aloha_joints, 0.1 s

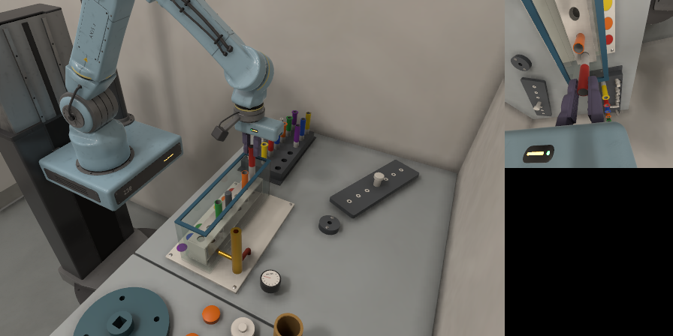R joints -7 23 0 107 -15 58 -98, 523 59 986, 0 0 -100, -100 0 0, 14. Torso joints 492. Camera 857 -538 1464, -38 69 -62, 88 48 0
[-0.125, 0.408, 0.003, 1.873, -0.270, 1.005, -1.707, 0.20, 0.492]

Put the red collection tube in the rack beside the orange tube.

[-0.124, 0.420, 0.004, 1.882, -0.263, 0.979, -1.699, 0.14, 0.492]
